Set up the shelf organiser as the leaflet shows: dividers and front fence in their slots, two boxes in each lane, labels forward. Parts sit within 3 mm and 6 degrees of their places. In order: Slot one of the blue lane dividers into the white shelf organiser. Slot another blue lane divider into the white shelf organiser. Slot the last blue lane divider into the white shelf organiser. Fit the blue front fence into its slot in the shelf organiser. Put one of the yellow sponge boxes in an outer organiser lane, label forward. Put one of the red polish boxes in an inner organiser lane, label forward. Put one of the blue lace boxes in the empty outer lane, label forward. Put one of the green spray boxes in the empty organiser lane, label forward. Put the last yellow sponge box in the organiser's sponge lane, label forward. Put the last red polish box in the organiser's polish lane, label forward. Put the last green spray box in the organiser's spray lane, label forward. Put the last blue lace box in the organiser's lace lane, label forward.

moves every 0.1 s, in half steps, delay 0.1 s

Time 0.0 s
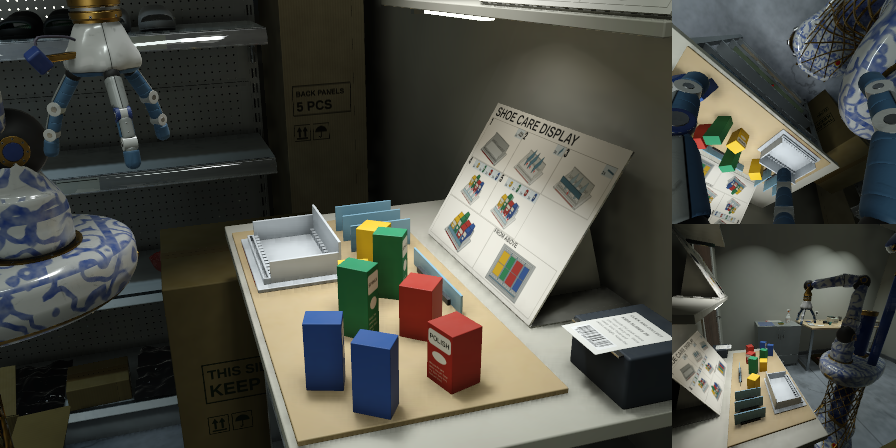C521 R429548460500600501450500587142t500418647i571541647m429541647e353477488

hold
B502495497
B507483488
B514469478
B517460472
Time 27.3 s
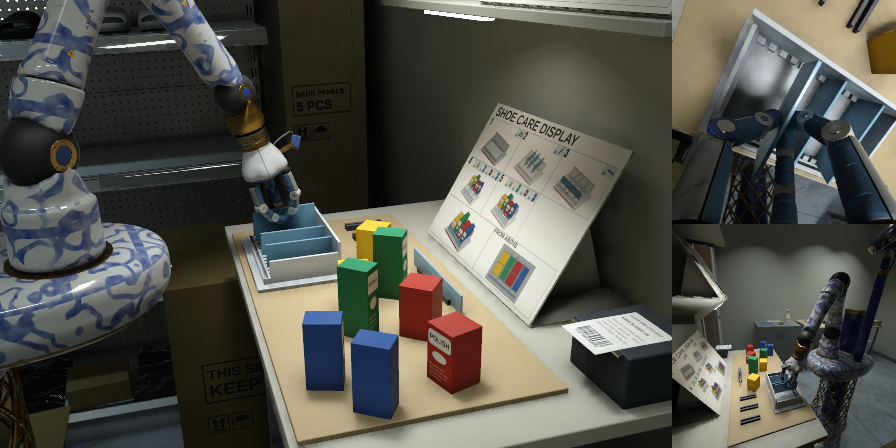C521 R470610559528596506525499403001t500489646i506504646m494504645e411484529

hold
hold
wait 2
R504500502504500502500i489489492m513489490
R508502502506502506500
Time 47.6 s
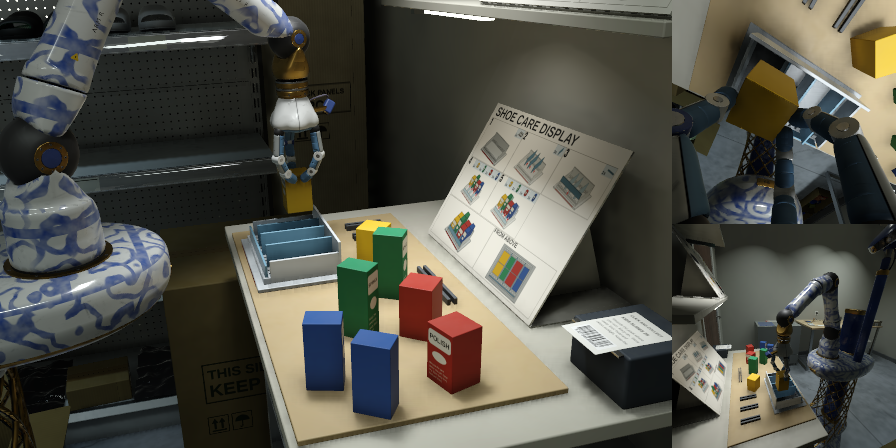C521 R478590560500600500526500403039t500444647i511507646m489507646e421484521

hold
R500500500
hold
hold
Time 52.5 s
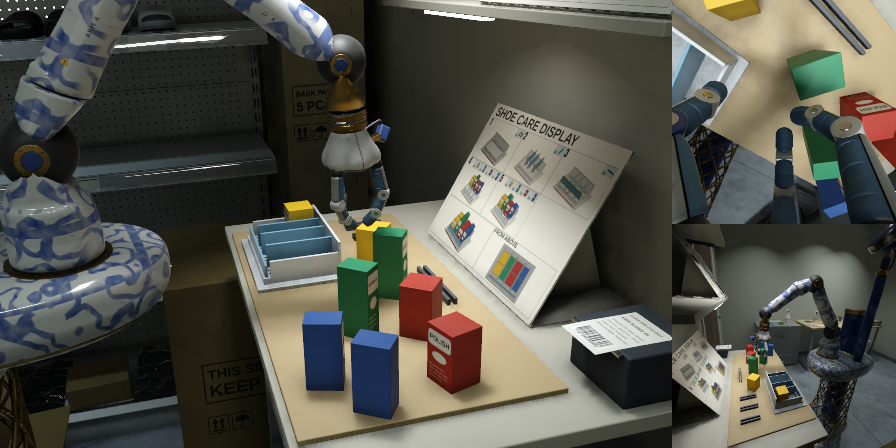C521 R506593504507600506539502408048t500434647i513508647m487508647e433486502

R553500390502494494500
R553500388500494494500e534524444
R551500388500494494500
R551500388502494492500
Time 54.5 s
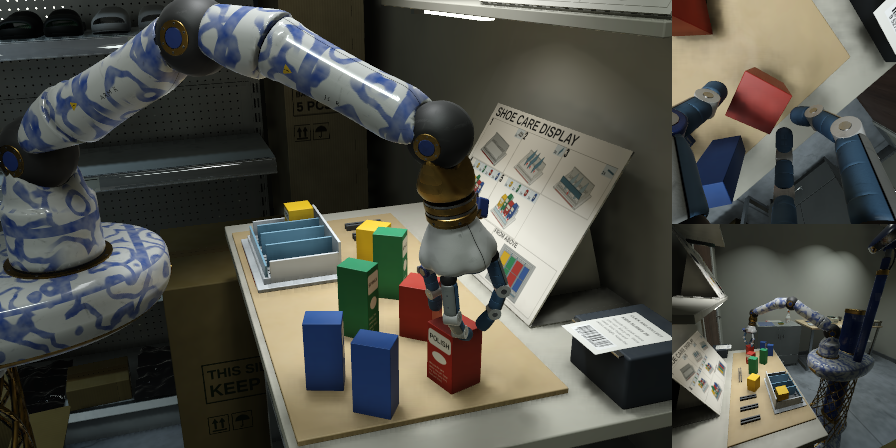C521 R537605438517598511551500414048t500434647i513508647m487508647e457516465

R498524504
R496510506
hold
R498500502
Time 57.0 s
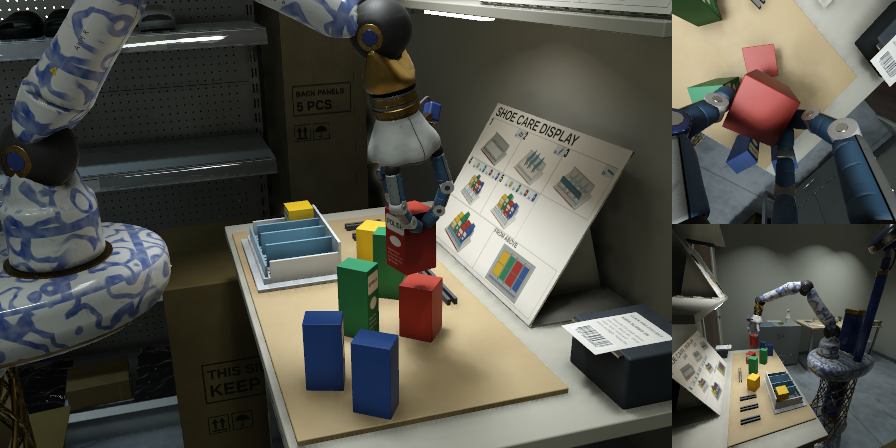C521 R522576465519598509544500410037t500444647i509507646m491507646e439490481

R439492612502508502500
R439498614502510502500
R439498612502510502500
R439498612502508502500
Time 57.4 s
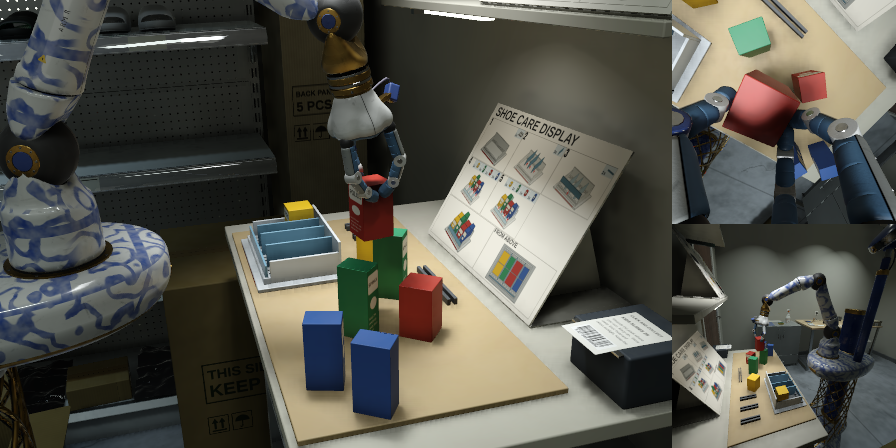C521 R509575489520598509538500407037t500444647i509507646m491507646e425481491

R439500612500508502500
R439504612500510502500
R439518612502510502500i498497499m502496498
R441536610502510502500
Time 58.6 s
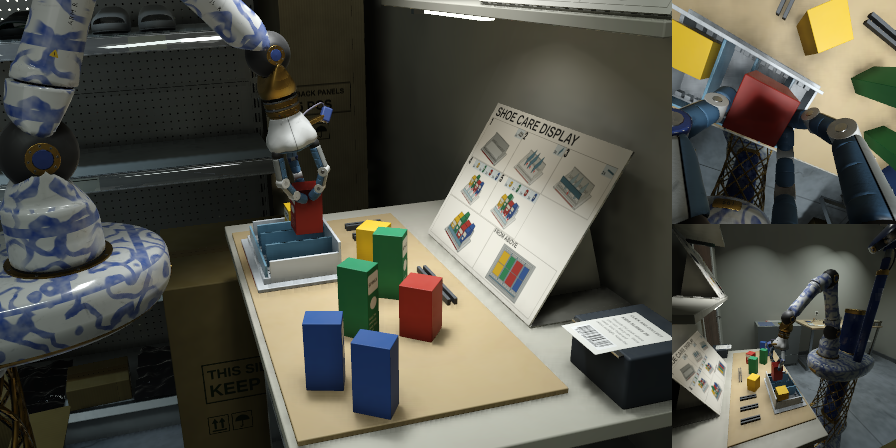C521 R483592538519598507524502403037t500444647i509507646m491507646e415478507

hold
R500498500500500498500
R502500502502502496500
R502504502
R500508500
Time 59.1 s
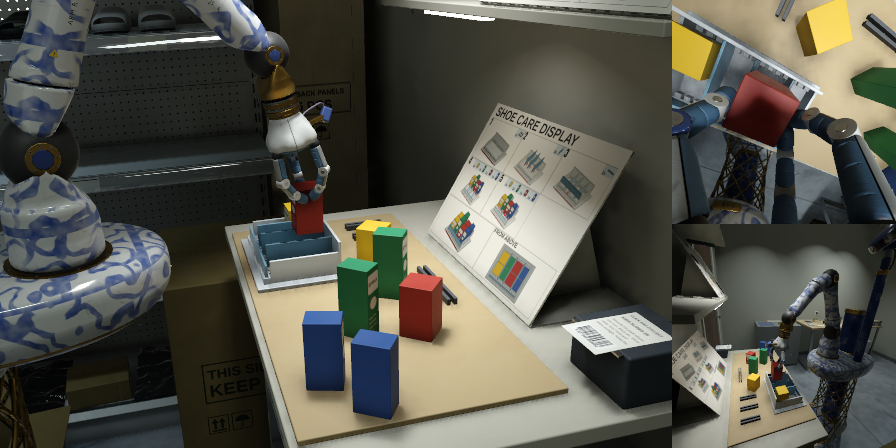C521 R483592538521598507524502403037t500444647i509507646m491507646e414478507

R500514500
R500522500m501496499
R502534500
R502542500
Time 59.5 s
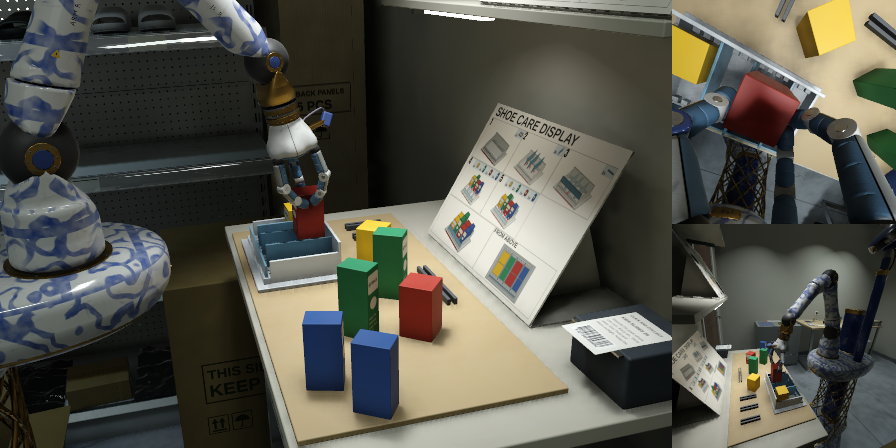C521 R483595538521597507524502403037t500444647i509507646m491507646e416479508

R500542500e528514508
R500538500e526514506
R500530498
R502522500
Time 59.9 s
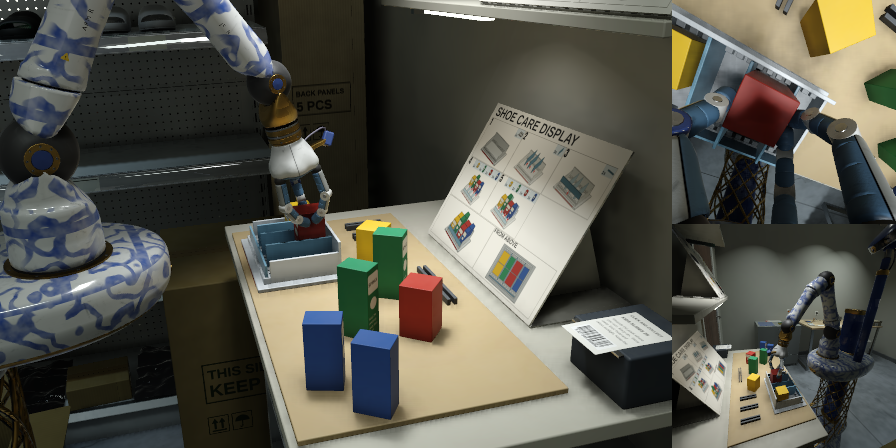C521 R483604538521598507523502403037t500444647i509507646m491507646e422482510

R500514500
R500508500
hold
hold
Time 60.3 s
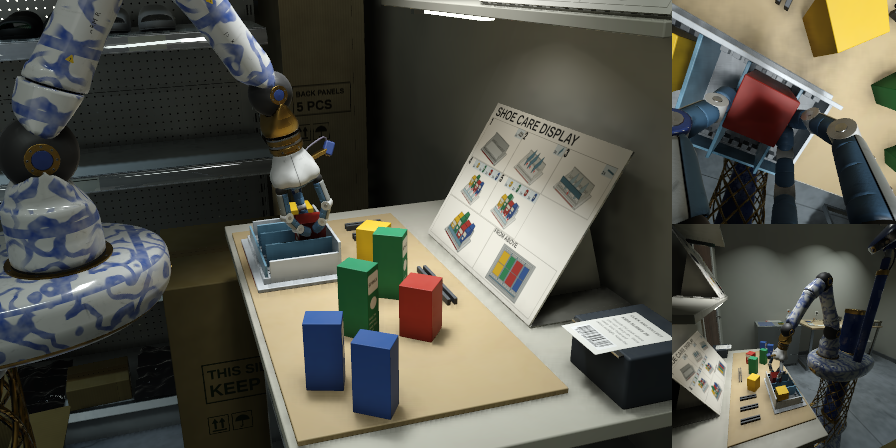C521 R483608538521597507524502403037t500444647i509507646m491507646e424483511

hold
Rt500496500i501501500m499501500
hold
Rt500496500
Rt500496500i501501500m498500500
Rt500496500i502500500
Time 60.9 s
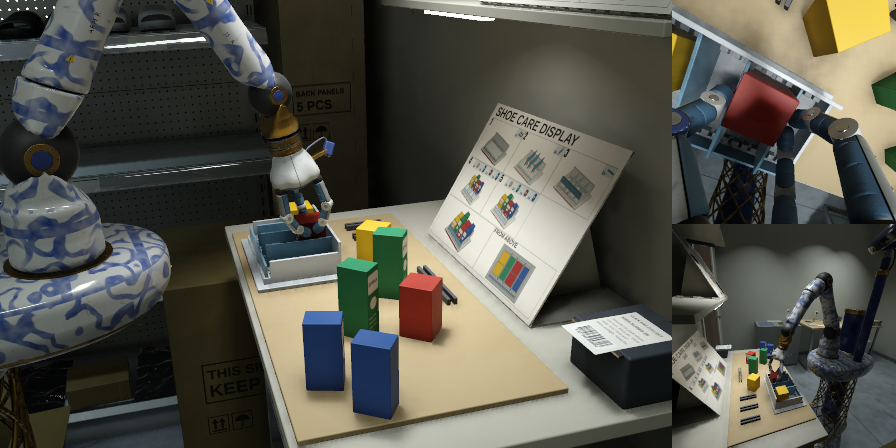C521 R483608538521597507524502403041t500440647i510507646m490507646e424483511

Ri502500500m498500500
Rt500498500i503500501m498501501
Rt500498500
hold
Rt500498500m499500500
Rt500499500
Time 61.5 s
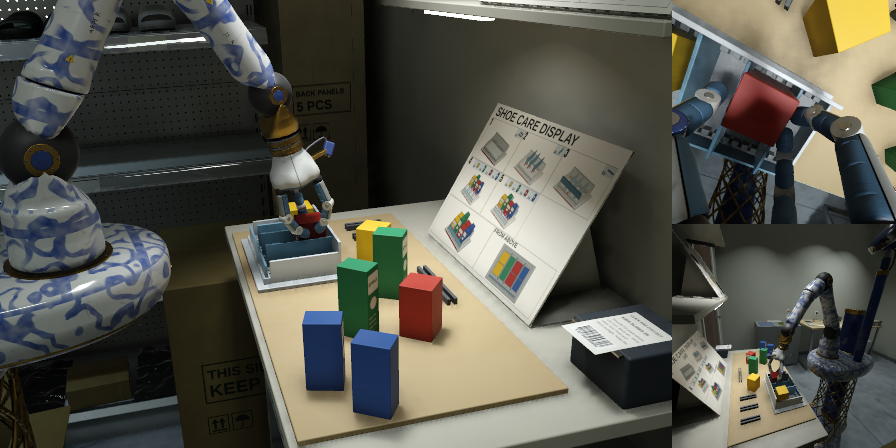C521 R483608538521597507524502403048t500434647i513508647m487508647e424483511

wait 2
R502496496
R502488492
R502474494
R500460496
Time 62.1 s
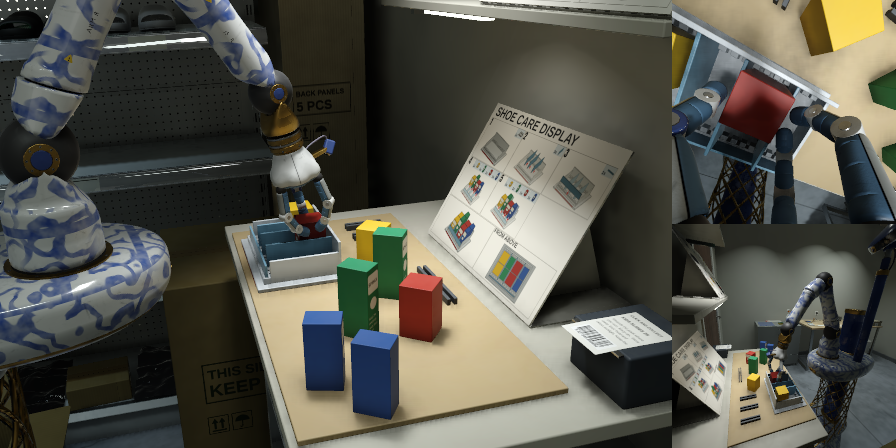C521 R484606537521597507524502403048t500434647i513508647m487508647e424483511

R504444484498496500500
R510434464496490502500
R518452434494484504500
R527478408494478504500
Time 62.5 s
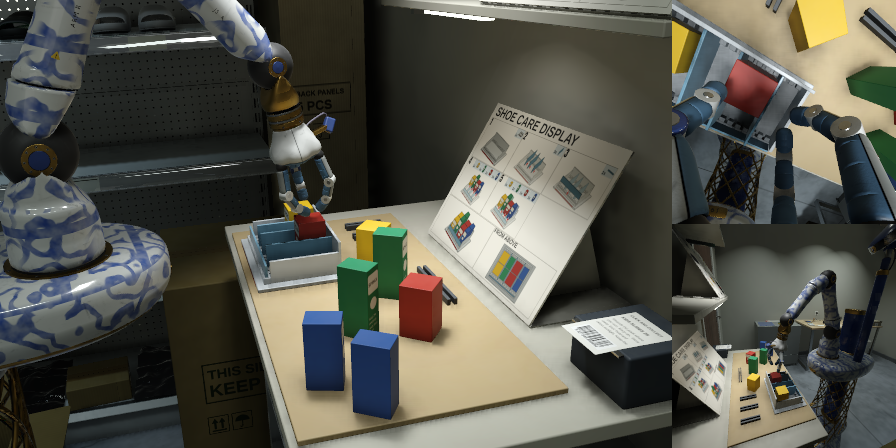C521 R485594532520598507528501404048t500434647i513508647m487508647e417479505

R533496388492472504500
R535498378492470504500
R535500376492470506500
R535500376492468506500
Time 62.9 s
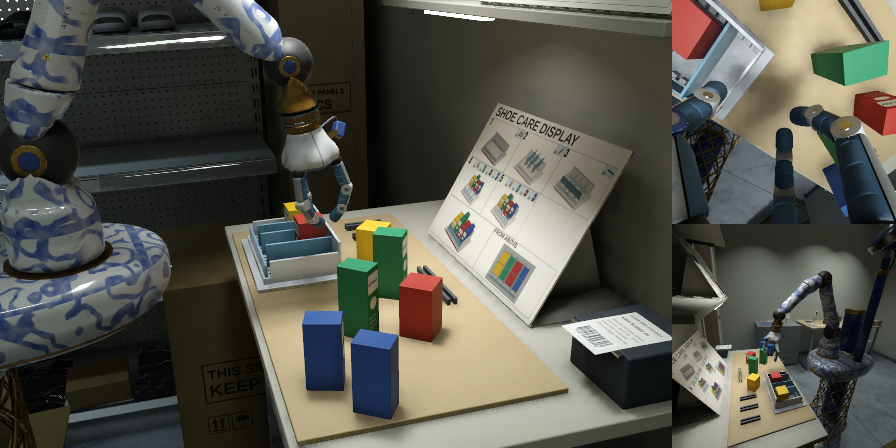C521 R492593508516599506547498412048t500434647i513508647m487508647e419479497

R535500376492468506500
R533500376492468506500
R533502378492468506500e538522448
R533500378494470506500
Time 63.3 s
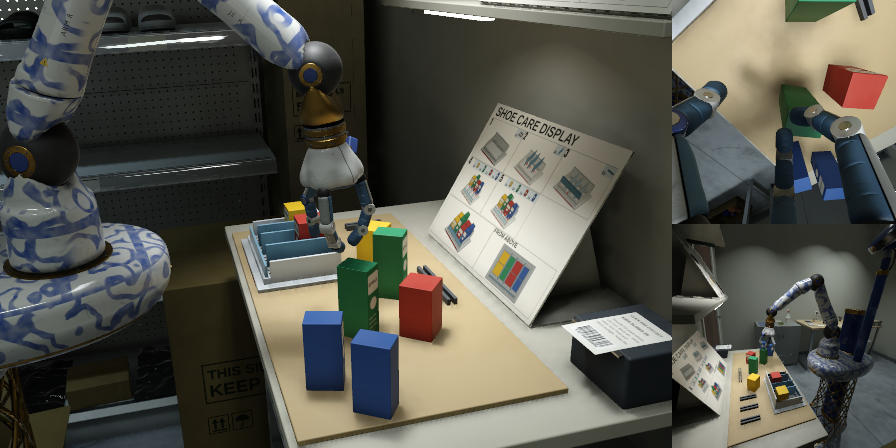C521 R499593482510599504566496425048t500434647i513508647m487508647e427482489

R533500376494470506500
R535500378494468504500
R535500378494468504500
R533502378496470506500
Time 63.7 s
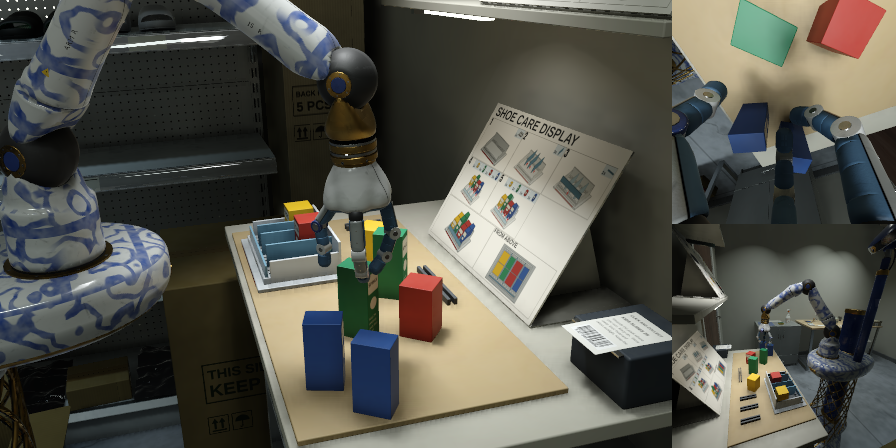C521 R507593452504600502584497445048t500434647i513508647m487508647e437491474

R531508384496472506500
R529514396496474504500
R521522424496480502500
R514526454498488502500
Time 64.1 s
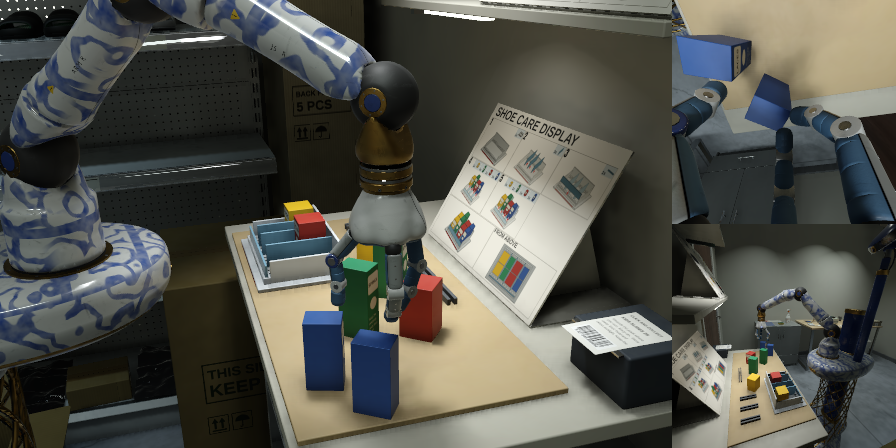C521 R512595432500600501592500460049t500434647i513508647m487508647e444500464

R506518480498494500500
R502506494
hold
hold
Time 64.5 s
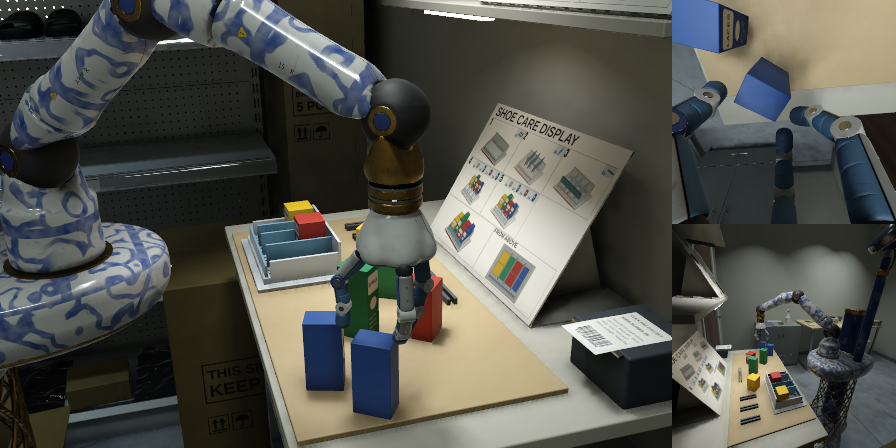C521 R514598428500600501593500464049t500434647i513508647m487508647e446505461

hold
hold
R500510502
R502522502500502500500
R502530502
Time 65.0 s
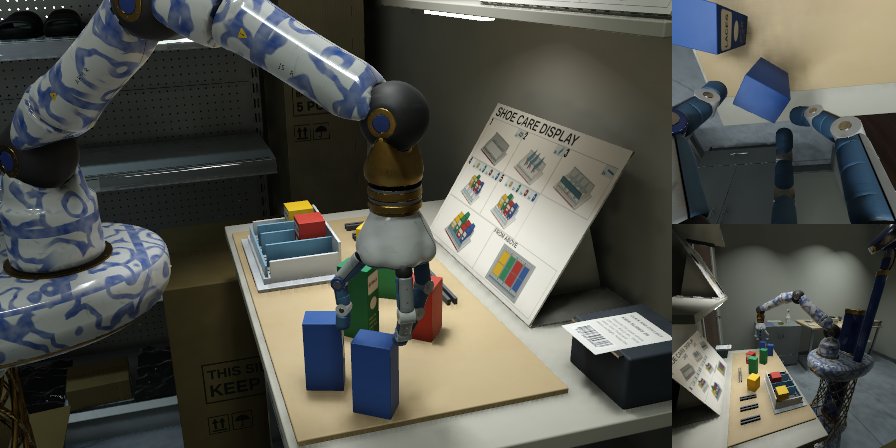C521 R514600428500600500593500464049t500434647i513508647m487508647e446505461

R500532502
R496522502
R492510502
hold
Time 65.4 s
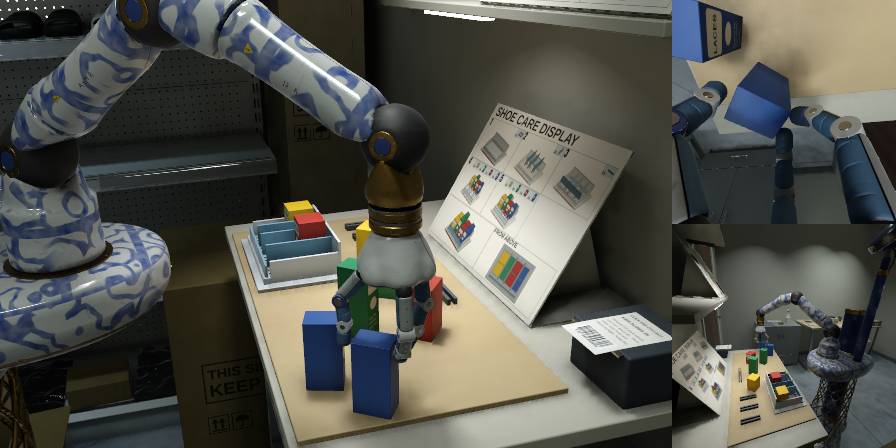C521 R513605428500600500593500463049t500434647i513508647m487508647e448507460

R498500500
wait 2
Rt500510500i499499500m501499500
R500502500t500515500
Rt500518500
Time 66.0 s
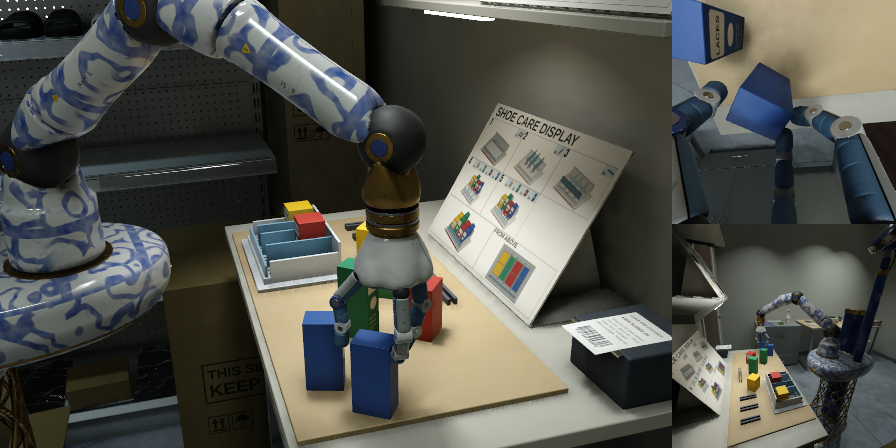C521 R513605428500600500593500463047t500436647i513508647m487508647e448506460

Rt500509500
Rt500502500i495496498m505496498
Rt500502500i494495497m506495497
Rt500502500
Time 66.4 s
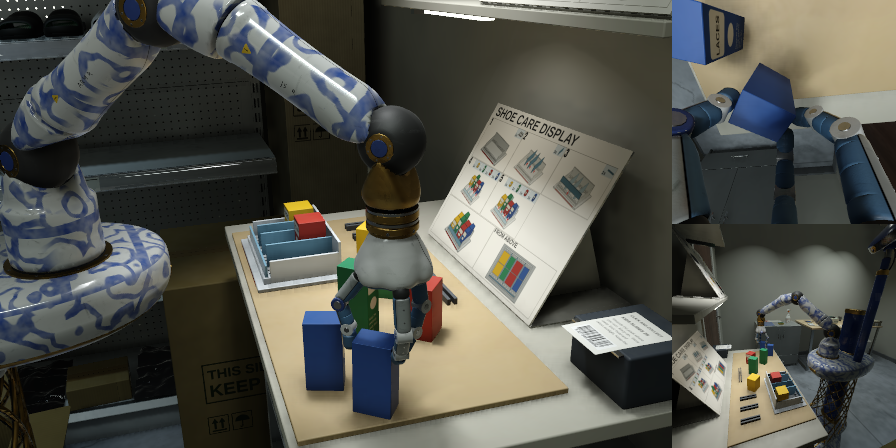C521 R513605428500600500593500463039t500445647i511508647m489508647e448506460

Rt500504500i497496498m503497498
R500498500i498497498m501498499
R500482500
R500462500
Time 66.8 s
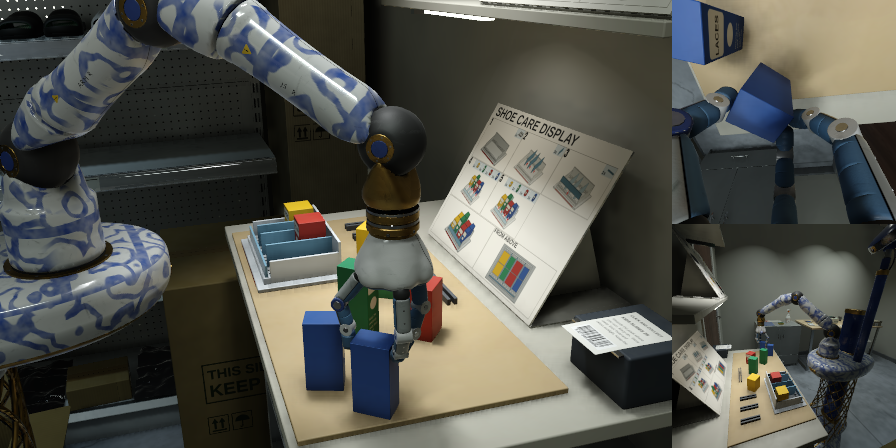C521 R513605428500600500593500463037t500444647i510507646m491507646e448506460

R498434500
R498414502
R498404508500498500500i499496499
R496404520500496500500
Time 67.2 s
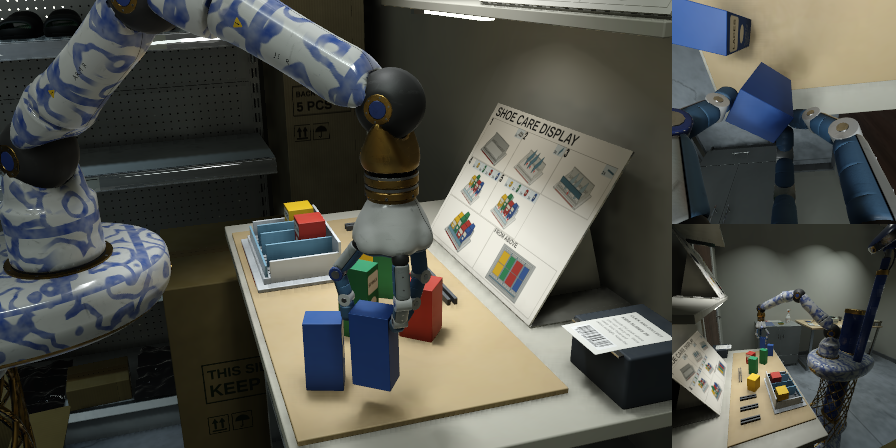C521 R513593428500600500593500463037t500444647i510507646m491507646e444502462

R490412548500492502500
R483428578500486502500
R479456602500482500500m500497500
R477482616500480500500
